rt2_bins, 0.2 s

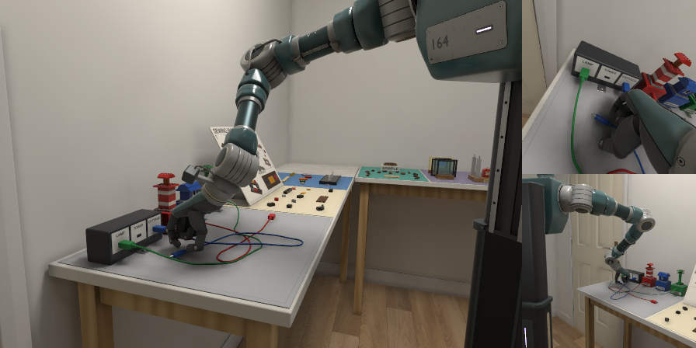R 497 -271 8, 14 11 -98, 62 -78 0, 12, tips 17 28 107, 17 66 108, 6 43 74, -10 40 66, -22 40 59. Base. Camera 524 428 281, -27 -95 -15, -96 27 1

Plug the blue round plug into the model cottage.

0 132 131 121 129 127 130 222 128 128 128 128 128 128 128 128 128 128 128 128 128 128 128 128 128 128
